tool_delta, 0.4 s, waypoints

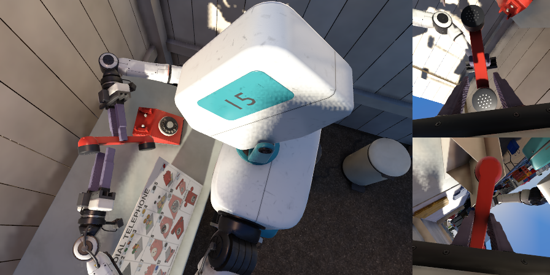R -288 739 282, 19 22 -96, 73 -68 -1, 31. L -315 709 220, 3 2 100, -73 68 0, 56. Base. Camera 1058, -1 93 36, 100 1 0

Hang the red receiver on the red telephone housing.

R500501500500500500469 L500500471500500500500 B500500500
